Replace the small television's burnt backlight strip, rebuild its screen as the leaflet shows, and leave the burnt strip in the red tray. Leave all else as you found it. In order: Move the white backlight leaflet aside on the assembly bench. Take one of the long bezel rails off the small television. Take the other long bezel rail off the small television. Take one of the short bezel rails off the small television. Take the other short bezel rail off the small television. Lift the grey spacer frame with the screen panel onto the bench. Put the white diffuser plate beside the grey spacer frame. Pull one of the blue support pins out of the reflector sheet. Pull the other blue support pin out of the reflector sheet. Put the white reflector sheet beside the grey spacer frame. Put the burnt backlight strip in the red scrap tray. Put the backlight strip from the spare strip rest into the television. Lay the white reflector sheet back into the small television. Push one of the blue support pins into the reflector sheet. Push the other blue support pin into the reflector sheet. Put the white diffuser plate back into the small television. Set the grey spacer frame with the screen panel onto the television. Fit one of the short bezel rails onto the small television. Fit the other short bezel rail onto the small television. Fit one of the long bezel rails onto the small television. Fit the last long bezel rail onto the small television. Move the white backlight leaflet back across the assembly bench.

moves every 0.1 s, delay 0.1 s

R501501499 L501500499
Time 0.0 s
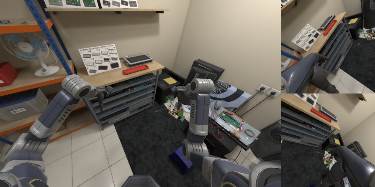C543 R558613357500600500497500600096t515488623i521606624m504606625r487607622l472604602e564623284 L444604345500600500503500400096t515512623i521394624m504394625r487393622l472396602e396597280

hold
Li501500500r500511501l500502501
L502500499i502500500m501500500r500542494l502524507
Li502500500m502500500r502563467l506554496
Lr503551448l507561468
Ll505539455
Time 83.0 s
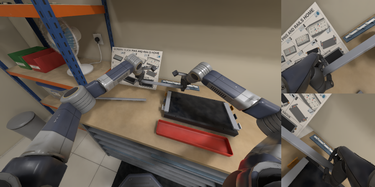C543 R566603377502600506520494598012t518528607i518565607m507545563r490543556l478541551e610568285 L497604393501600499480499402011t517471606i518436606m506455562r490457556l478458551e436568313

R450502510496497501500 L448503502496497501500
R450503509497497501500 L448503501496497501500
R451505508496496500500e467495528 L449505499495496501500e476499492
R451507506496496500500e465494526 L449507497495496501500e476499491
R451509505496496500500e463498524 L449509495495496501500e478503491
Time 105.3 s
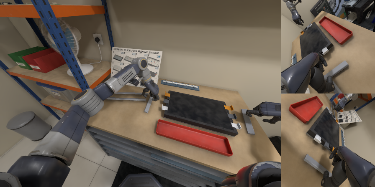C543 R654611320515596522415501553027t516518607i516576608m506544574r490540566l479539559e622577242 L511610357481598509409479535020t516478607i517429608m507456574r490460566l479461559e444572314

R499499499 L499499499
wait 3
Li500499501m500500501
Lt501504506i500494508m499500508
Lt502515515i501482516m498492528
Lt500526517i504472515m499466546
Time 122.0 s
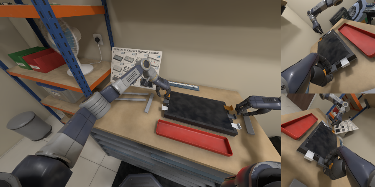C543 R637607326493599516412487545014t515532624i524561625m506561625r490540566l478539560e622578250 L534606360512599505403511522015t515469625i524439625m506438625r490460566l479461559e450576313

R493504501499499502500 L507504500500499496500
R495505500500499501500 L504505499500499497500
R496505500e501498501 L502505499
L500504499
R499501499500500500500
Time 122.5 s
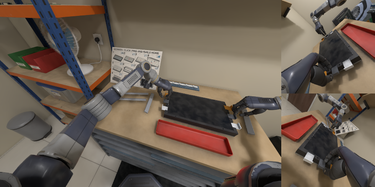C543 R634609327490598515411485544015t515532624i524561625m506561625r490540566l478539560e622578251 L537608360517598505403515520015t515469625i524439625m506438625r490460566l479461559e451578312

hold
R499500499
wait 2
R499503498 L498503498
R499507499 L498507498
R499511499 L499512499
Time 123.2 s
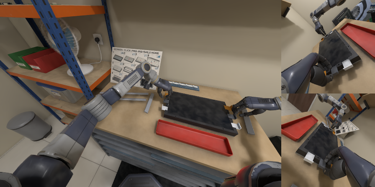C543 R634609327490598515411485544015t515532624i524561625m506561625r490540566l478539560e622578250 L537609360517598505403515520015t515469625i524439625m506438625r490460566l479461559e451578312

R499513499 L499514499
R499511499 L499511499
R499508499 L499508499
hold
hold
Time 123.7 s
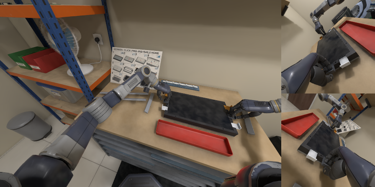C543 R634615327490598515411484544014t515532624i524561625m506561625r490540566l478539560e621581250 L537615360517598505403515520015t515469625i524439625m506438625r490460566l479461559e451581311

Rt500505500i500496500m500496500 Lt500495500i500504500m500504500
R499501499t500506500i500495500m500495500 Lt500494500m500505500
Ri500494500m500495500 Lt500494500i500505500m500505500
Rt500505500i499493500m500495500 Lt500495500i500505500m500505500
Rt500501500i499493500m500495500 Lt500495500i500505500m500505500
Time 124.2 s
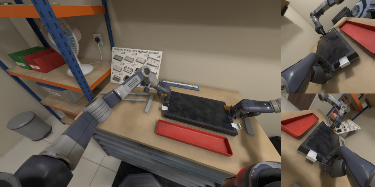C543 R634614327490598515411484544005t515537625i524558626m506556626r490540566l478539560e621581251 L537614360517598505403515520005t515463625i524443625m506443626r490460566l479461559e451582311

R500502498499500500500i499493499m500495500 Lt500495500i500505500m500500499
Rt501514495i498491496m500495497r500500499l501500499 Lt501494498i499503499m500504498
Rt503527489i497488494m499489493r500500497l501500497 Lt502481491i498508496m499510494r500499498l500499498
Rt505535482i497487493m499484489 Lt504470484i496514493m499516492r500500497l501500497
Rr500500497l501500497 Lt505468482i496515492m498517490l501499497
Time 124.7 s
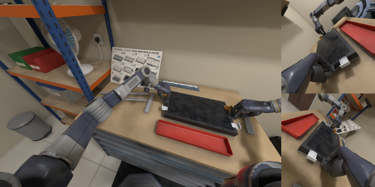C543 R634614327490598514411484544000t515540624i523552625m506554625r490540564l479539558e621581251 L537614360517598505403515520000t515459624i523447625m506445625r490460565l478461558e451582311

Ri497486494m499482490r500500497l501500497 Li497515493m498517491r500500497l501499497
Rm500482489r500500497 Lr500500497
Rr500500497l500500498 Ll500500498
R499500499i494487494r500500497l500500498 L499498499t506469484r499500497l500500498
R499498499 L499496499
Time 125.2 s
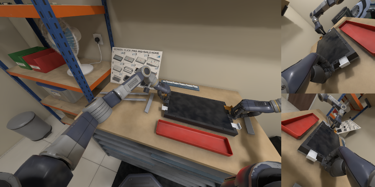C543 R634614327490598514411484544000t516541624i526551625m507554625r491540560l479539554e621581251 L537615360517598505403515520000t514458623i525448625m504445625r491460560l479460554e451582311

R499494499r500501498l500501498 L499493499r500499497l500499498
R499491499 L499492499501500499500
R498492499501500500500 L499493499
R498494499r499501499l500501499 L499495499500500500500t507468483r500499499l500499499e501492502
R499497499
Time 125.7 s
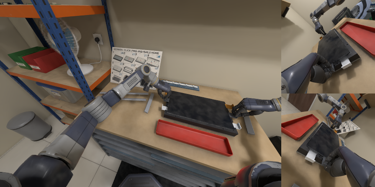C543 R634612326489598514411484543000t515541624i523552625m506554625r491541558l479540552e621580251 L537611360517598506403516521000t514459624i525448625m504445625r491459557l479459552e451581311

hold
Rr500501499l500501499 Lr499499499
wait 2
R498494499r500502499 L498494498
R496488499 L495488498i494515493r500499499
R487484502500499499500 L485484497500498500500
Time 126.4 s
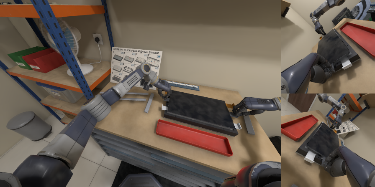C543 R634609327489598514411484543000t515541624i523552625m506554625r490543556l478542551e621579251 L536609360517598506403515521000t514459624i525448625m504446625r490458556l478458551e450579312

R476485505500497499500e501495500 L473485495500497500500
R464489508500496500500e500500501 L459490494500496500500
R455494509500496500500e498508501 L450495493500495499500
R451497511501495500500i497487494m498481488e497510504 L446498493500495500500
R451497511501495500500e497508508 L446498492499495500500
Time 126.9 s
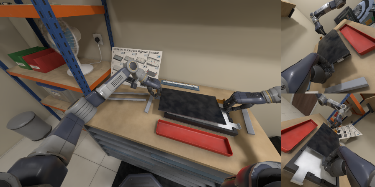C543 R617604331489599513409485537000t515541624i523552625m506554625r490543555l478542551e621580250 L518603358517598508402516514000t514459624i525449625m504445625r490457556l478458551e434582311

R451498511500495501500e497505511 L446498491499494500500t508468483i494516492
R450498511500495501500e497504514 L446498491499494500500
R450498511501494500500e496504517 L446498492500495500500
R449498511501494500500e496502519 L446499492500495500500
R449497511500495500500e495500520 L446499492499495500500i493516491
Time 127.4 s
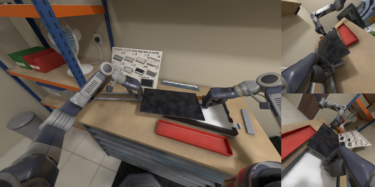C543 R590603338488598512405485527000t515541624i523552625m506554625r490543556l478542551e620584256 L489602354517598509401516504000t514459624i526449625m504446625r490457556l478458551e412589301

R449498509500496500500e494501521 L446499490499495500500
R448499503501496500500e494502518 L446499488500496501500
R448500497501497500500e495503513 L447501487500497501500
R449501492500498501500e495504511 L448501485500498500500
R449502489500499501500e495504510 L448502483499498500500
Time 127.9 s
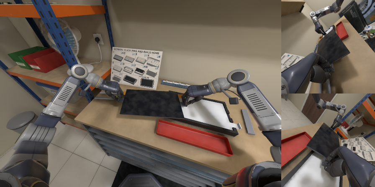C543 R562602340487599511403485520000t515541624i523552625m506554625r490543556l478542551e617585265 L460602349516598511401516496000t514459624i525449624m504446625r490457556l478458551e396593288

R449502487e495503511 L448503484
R450502486501500500500e494502513 L449503486
R451503483501502500500i498488495m498480487e495501511 L451504491500502501500
R452504479500505500500e495501510 L453505497500505501500
R453506476500508500500e496500509 L456506502500507500500t509468483i494517491m500517490
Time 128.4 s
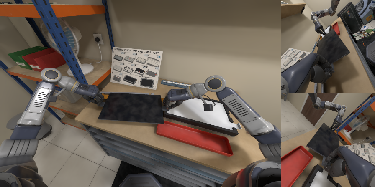C543 R535603333487599511403485521000t515541624i524552625m506554625r490543556l478542551e615587271 L432604342516598510401516497000t514459624i525449624m504446625r490457556l478458551e388595275

R454507474501509501500e496497511 L458506506499509500500e493477506
R454507473501510501500 L459506507499510501500e492471509
R454507473500510500500 L461507507500509501500m497514492e496474512
R458510475500509500500 L464511507500508501500e502480514
R464515479500508500500 L470515506500508501500e505484514
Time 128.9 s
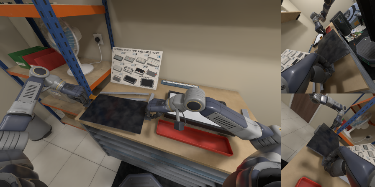C543 R509607319489599513408485536000t515541624i525552625m506554625r490543556l478542551e611584279 L410607346518598507402517513000t515459624i525448625m508446625r490457556l478458551e384585277

R476524486501506500500 L480523503500505501500
R488530492501503500500 L489529502500502501500
R497528496 L496527500500501501500
R501523499 L500521499
R503515500 L501513499
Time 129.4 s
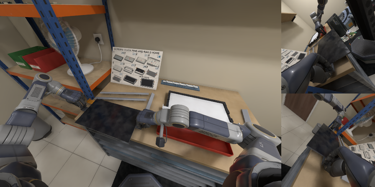C543 R499619314489598514411484542000t515541624i525552625m506554625r490543556l478542551e604591285 L402620347518598505403516520000t515458624i525448625m508445625r490457556l478458551e387584281

R503509501 L501507499
Lt509468483m497516492
hold
hold
Rt504525488i497492496m498484490 L500500499t507475488i495514493m499513493
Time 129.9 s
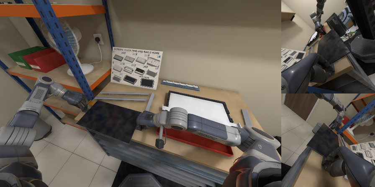C543 R500623314489598514411484542000t515541624i525552625m506554625r490543556l478542551e604593283 L402623347517598506403516519000t515458624i525448625m506445626r490457556l478458551e387585281

Rt501509497i499497499m499494497 Lt503491497i498505498m500505498
Rt500499500i500501500m499501500 Lt500501500i501499500m500499500
Rt500498500i500502500m499502500 Lt500502500i503498500m500498500
R501501499t500497500i500503500m500502500 Lt500503500i501497500m500497500
Rt500496500i500503500m500503500 Lt501504500i501497500m500496500
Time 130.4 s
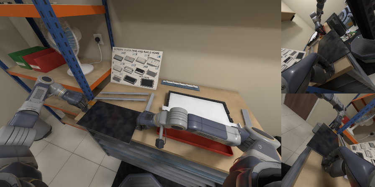C543 R500623314490598514411484542002t515539624i525555626m506557626r490543556l478542551e604593283 L402623348517598506403516519002t514461624i524445625m507443626r490457556l478458551e387585281

Rt500493500i500507500m500506499r500498504l500498504 Lt501506500i500494500m499495499r500502504l501502502
Rt500495500i499506500m500504499l500499503 Lt500505500r500501503l501503503
Rr500498507l501498506 Lt500504500r500502507l500501504
Rr500499504l500499503 Lr500501504l500501503
R501500499t500499500r500500504 L501500499m500501500
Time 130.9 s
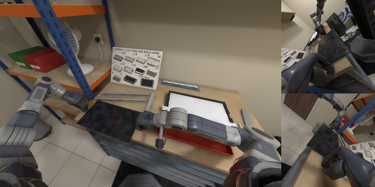C543 R500623314490598514411485542014t515533624i524562626m507562625r490541561l479540555e604593283 L402623348517598506403516519014t515467624i524439625m506438625r490459561l478460555e387585281

R501495499r500500502l500500502 L501495499r500500502l500500502
R501488498r500500502 L501488499r500500502l500500502
R502477498r500500502 L501476498r500500502
R505469499l500500502 L504467497r500500502l501500502e495485500
R513470499r500499501 L514468494r500500502e492485495
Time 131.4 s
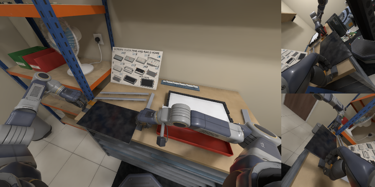C543 R501615314490598515411484542015t515532624i524562626m507562625r490541565l478539558e604590285 L402616347517598506403516519014t515468624i524439625m506439625r490460564l478461558e387583281

R523477500l501500501 L525476490l501500502e490489490
R534487502 L537487486l500500501e490497486
R541496503499500501500 L546496484500501499500e495508488
R543500505 L551500484e500513493
R541501507 L551500485e502512497
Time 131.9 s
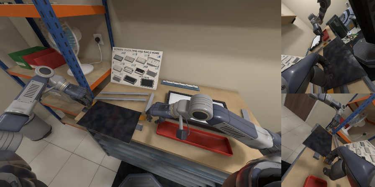C543 R516606315489598514411484543015t515532624i524562626m507562625r490540566l479539559e614585274 L420607341517598506403516520014t515468624i524439625m506439625r490460566l479461559e382581276

R539501509 L550500486499500500500
R538501510 L550501487
R537501511499499499500 L551501489e508508508
R537501511 L551500491500501499500e509504512
R537500512 L551500492
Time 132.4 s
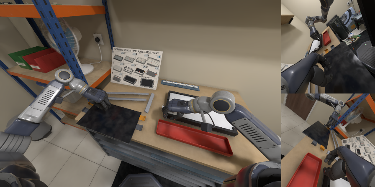C543 R537606321489599513411484542015t515532624i524562626m507562625r490540566l479539559e618589256 L447607335516599505403515520014t515468624i524439625m506439625r490460566l479461559e384587276

R536500512500500500500 L552500494
R537500512e501499492 L551500497
R539501511499500500500e502496493 L551500499500501500500
R541501508e502496493 L551500501500501500500
R543501506e502497492 L551500503
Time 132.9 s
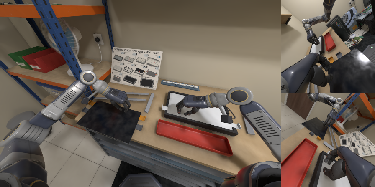C543 R558606327488599512411484542015t515532624i524562626m507562625r490540566l479539559e619589249 L476606333516599504404515522014t515468624i524439625m506439625r490460566l479461559e393588287

R545500502500499500500e502497492 L550500505500500499500
R548500498e502496491 L548499506
R549500494e502495490 L545500508
R550500492e502494490 L542500509500500500500
R549500489499500500500e502493491 L538500508
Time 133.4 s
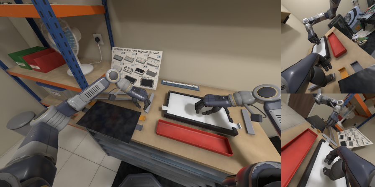C543 R584606327488598512410484541015t515532624i524562626m507562625r490540566l479539559e619588243 L502606337516599503404515522014t515468624i524439625m506439625r490460566l479461560e408584301

R549501486e503491492 L535500508500501499500
R548500484 L532500509
R547500483 L531499509
R547500482 L529499508
R546500481e504487498 L527501508
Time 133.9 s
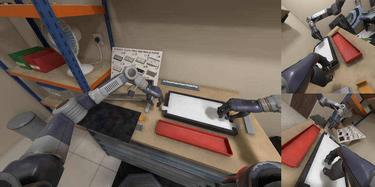C543 R611606319487598512410483541015t515532624i524562626m507562625r490540566l479539559e620585238 L521606342517599502404516523014t515468624i524439625m506439625r490460566l479461560e424580309

R541503483e504486500 L524503507500500500500
R534505485e503490502 L519505505
R521507490e502494503 L512506503
R509506495e502497504 L505506501
R502503498 L500504500
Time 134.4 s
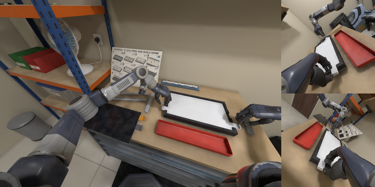C543 R629608312487599511410484541015t515532624i524562626m507562625r490540566l479539559e621581237 L531608346516599501404515523014t515468624i524439625m506439625r490460566l479461560e436579312

L499502499
R499500499
hold
hold
R499504499 L499504499
R499508499 L499508499
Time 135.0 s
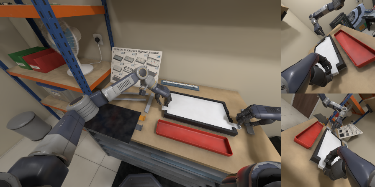C543 R629609312488599511410484541015t515532624i524562626m507562625r490540566l479539559e621581237 L532609346516599502404516523014t515468624i524439625m506439625r490460566l479461560e436579312

R499512499 L500512499
R499514499 L500514499
R499512499 L500512499
R499508499500499499500 L499508499
hold
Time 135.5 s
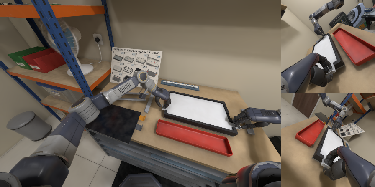C543 R629615312488599511410484541015t515532624i524562626m507562625r490540566l479539559e620584237 L532614346517599502404516523014t515468624i524439625m506439625r490460566l479461560e437582311

L498502499
Rt500503500i500495500m500496500 Lt500497500i499503500m500503500
Rt500504500i500494500 Li499504500m500504500
Ri500494499m500495500 Lt500497500m500504500
Rt500503500i500493499m500495500 Lt500497500i500504500m500504500
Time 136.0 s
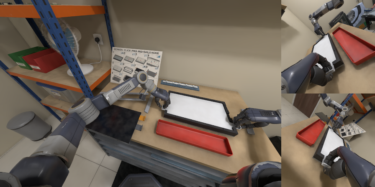C543 R629615312488599511410485540008t515535624i524558626m507558625r490540566l479539559e620584237 L532615346516599502404516523009t515465624i523442625m506442625r490460566l479461560e437583311

Rt500503500i500494500m500495500 Li500504500m500504500
Rt500503500m500495500 Lt500497500i500504500m500504500
Rt500503501i499498500m499500500 Lt500497500i500504500m500499500
Ri499500499m500501499 Lt500497500i500504500m500499499
Rt501511496i498492497m499493496r500500499l500500499 Lt500497501i501500500m500499500
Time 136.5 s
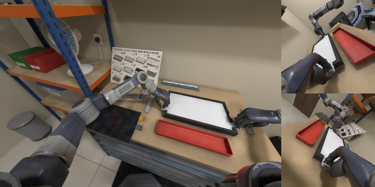C543 R629615312488599511410485540001t515538625i524553626m506555626r490540566l479539559e620584237 L532615346517599502404516523002t515462624i524446626m506444626r490460566l479461560e437583311

Rt503523489i497486494m499486493r500500497l500500497 Lt500495498i499503498m500505498
Rt504531482i495480491m498482490 Lt502482492i497510495m499511495r500500497l500500498
Rt504531483i495482492m499483491r500500497 Lt504471485i496516493m499516492l501500497
Ri494482492r500500497l501500498 Lt504470484i496517492m499516491r500500497
Rl501501498 Lr500500497l501499497
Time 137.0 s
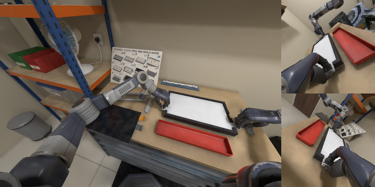C543 R629615312488599511410485540000t515540623i522551625m506553625r491540562l479540556e620584237 L532615346516599502404516523000t516459623i525448625m508446624r490460563l479461557e437583311

Rt505531484r500500497l500501498 Lt504470484r500500497
R500500499r500500497l500500498 L500498500i498517492r500500497l500500498
R500498499 L500496501r500500497l500500498
R500494499m500484491r499501498l500501498 L499493501
R500492499 L499491501m504516492r500499497l500499498
